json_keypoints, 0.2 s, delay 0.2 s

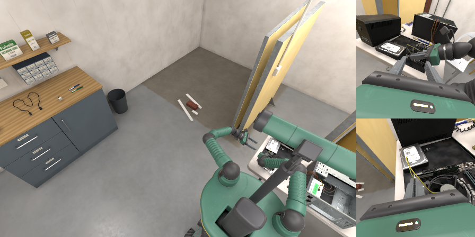R 621 95 35, 79 3 -61, 4 -100 0, 4. L 564 212 127, 34 -84 -42, -93 -37 -1, 60. Base. Camera -527 93 1545, 45 44 -77, 71 -71 1
{"right": {"points": [526.1, 91.3, 108.6, 620.4, 106.8, 35.0, 621.3, 83.1, 35.0]}, "left": {"points": [522.9, 312.4, 178.1, 526.5, 196.6, 127.2, 601.0, 226.6, 127.6]}, "base": [0.0, 0.0, 0.000]}

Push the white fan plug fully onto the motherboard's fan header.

{"right": {"points": [528.0, 91.5, 106.8, 620.9, 105.1, 31.4, 621.6, 85.1, 31.4]}, "left": {"points": [524.9, 312.7, 177.2, 528.4, 196.9, 126.3, 602.9, 226.9, 126.6]}, "base": [0.1, 0.0, 0.000]}
